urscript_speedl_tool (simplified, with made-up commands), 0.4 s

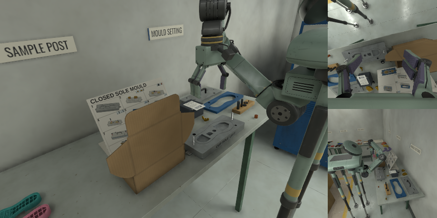R 138 215 552, -1 100 0, -91 -1 -42, 102. Base. Camera 531, -4 44 90, 100 9 0

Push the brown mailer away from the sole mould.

speedl(in_tool([-0.223, -0.045, 0.068, 0.01, -0.01, 1.29]), a=5)
rq_move(128)
set_base([0.000, 0.000, 0.000])
